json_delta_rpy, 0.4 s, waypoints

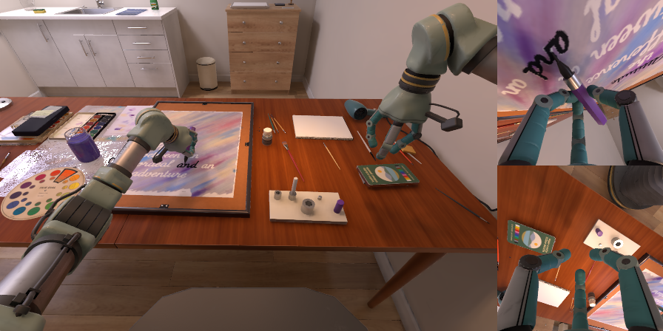R 536 -325 980, 0 0 -100, 5 100 0, 34, tips 0 -25 146, 22 13 147, -22 13 147. L 763 213 813, 63 -15 -77, 23 97 0, 10, tips 0 20 146, 5 -8 143, -6 -8 143. Base. Head 0 42. Camera 110 -1 1309, 74 0 -67, 0 -100 0

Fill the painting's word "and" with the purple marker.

{"right": {"position": {"x": -0.3, "y": 0.6, "z": 0.4}, "grip": 0.25, "thumb": {"thumb_x": 0.0, "thumb_y": 0.5, "thumb_z": 0.0}, "index": {"index_x": -0.1, "index_y": -0.1, "index_z": 0.0}, "middle": {"middle_x": 0.2, "middle_y": 0.6, "middle_z": -0.1}}, "left": {"position": {"x": -8.0, "y": 6.0, "z": 2.0}, "rotation": {"roll": 0.0, "pitch": -0.3, "yaw": 0.1}, "grip": 0.00, "thumb": {"thumb_x": 0.0, "thumb_y": -22.7, "thumb_z": -12.7}, "index": {"index_x": -14.8, "index_y": 15.1, "index_z": -13.0}, "middle": {"middle_x": 15.9, "middle_y": 12.0, "middle_z": -12.0}}, "base": {"forward": 0.1, "left": -0.3, "turn_left": 0.0}}
